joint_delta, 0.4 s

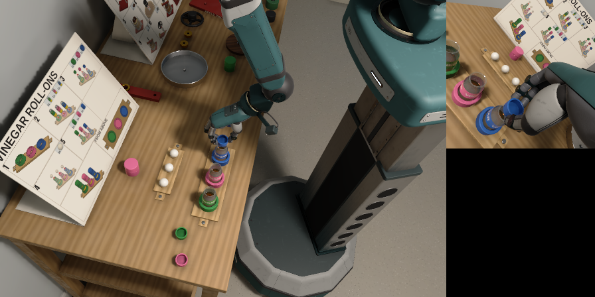R joints 13 81 127 -64 0, 380 -56 113, 0 0 -100, 98 -22 0, 23, tips 15 27 124, 24 65 126, 6 64 125. Torso joints 971. Base. Camera 577 514 987, -18 -52 -84, -97 22 8

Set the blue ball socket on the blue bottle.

R502508492501521485t503520494i498487496m500493497 B500500500
